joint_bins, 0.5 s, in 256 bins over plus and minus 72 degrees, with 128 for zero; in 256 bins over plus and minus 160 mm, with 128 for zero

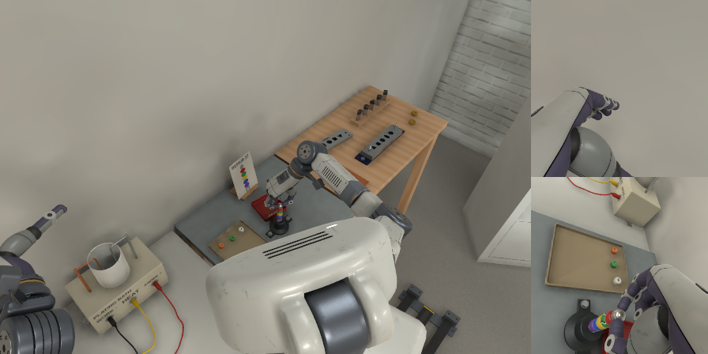R joints -4 52 20 74 85 -82 -77, 412 -558 111, -1 0 -100, 64 76 -1, 4, tips 18 33 106, 18 59 108, 6 45 62, -10 42 56, -22 42 51. L joints 55 22 -33 129 12 -71 119, 555 24 621, 51 -86 -3, -85 -50 -16, 96, tips 15 12 123, 21 -106 124, 4 -106 125, -13 -107 122, -28 -104 102. Torso joints 900. Base. Camera 22 145 1098, 37 -58 -73, -85 -53 0

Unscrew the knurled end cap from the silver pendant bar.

168 131 90 98 123 92 64 0 128 128 128 128 128 128 128 128 128 128 128 128 128 128 128 128 128 128 128 128 127 128 255 128 128 128 128 128 128 128 128 128 128 128 128 128 128 128 128 128 128 128
